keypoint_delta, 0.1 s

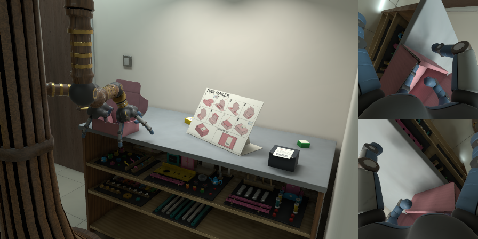R -228 601 1693, 36 91 20, -82 20 54, 195, tips 0 -117 175, 140 0 160, -2 144 158, -34 0 124. L -455 598 1826, 1 83 55, -79 -34 52, 54, tips 0 60 179, 141 0 160, -4 -14 182, -33 0 132. Base. Camera 1447, 1 29 96, 100 -4 0

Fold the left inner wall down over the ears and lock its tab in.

R492515502514472490522519479t500500500i500500500m508489508r500500500 L499502504507503493489495506t500493500i500500500m506504497r500500500 B500500500
